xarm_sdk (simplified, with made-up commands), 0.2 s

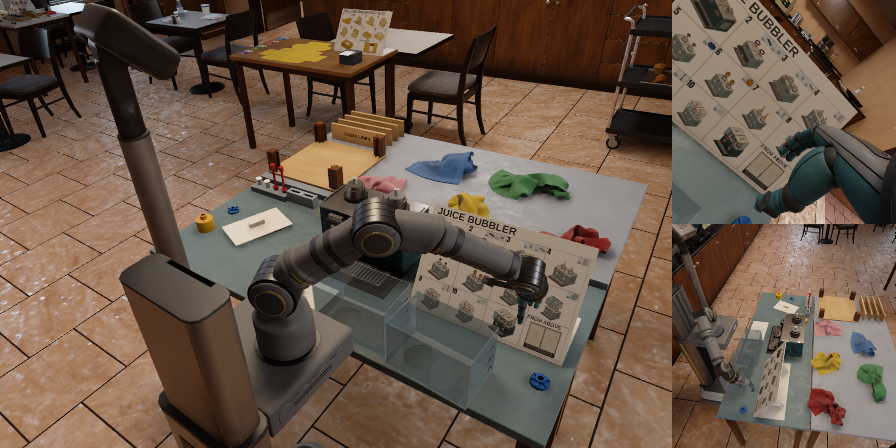R 436 -402 178, 0 1 -100, 100 -5 0, 55, tips 13 6 105, 18 73 106, 4 73 106. Base. Camera -460 -610 1005, 64 54 -55, 61 -79 -7
arm.set_servo_cartesian([435.9, -401.8, 177.5, -179.7, -0.7, 87.2])
arm.set_gripper_position(581)
arm.move_thumb(12.9, 5.5, 104.8)
arm.move_index(17.8, 73.2, 105.8)
arm.move_middle(3.8, 73.3, 105.6)
base.move(0.0, 0.0, 0.0)

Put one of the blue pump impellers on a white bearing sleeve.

arm.set_servo_cartesian([422.0, -432.1, 119.0, -180.1, -0.3, 88.5])
arm.set_gripper_position(583)
arm.move_index(17.8, 73.4, 105.8)
arm.move_middle(3.8, 73.4, 105.6)
base.move(0.0, -0.2, 0.0)
